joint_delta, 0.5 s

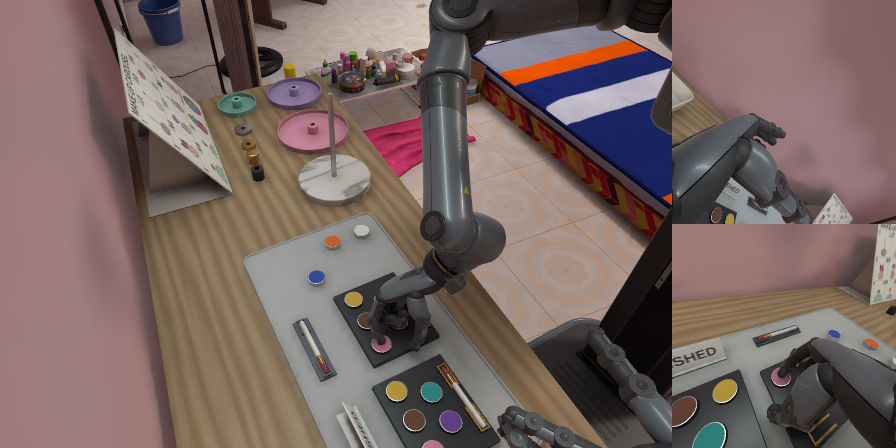R joints 71 48 -95 92 -141 59 -36, 582 -116 819, 25 38 -89, 62 -77 -16, 24, tips 17 18 124, 26 73 124, 6 44 75, -13 41 67. L joints 4 34 -6 101 -75 33 -148, 581 138 1108, 18 -98 7, -97 -17 16, 96, tips 17 13 122, 29 -106 124, 6 -107 125, -18 -107 121. Torso joints 698. Camera 850 243 1544, -29 -64 -71, -89 45 -4

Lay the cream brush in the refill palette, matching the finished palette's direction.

R532539515540560518461501t500500500i500502501m500500500r500500499 L503501499497500500501500
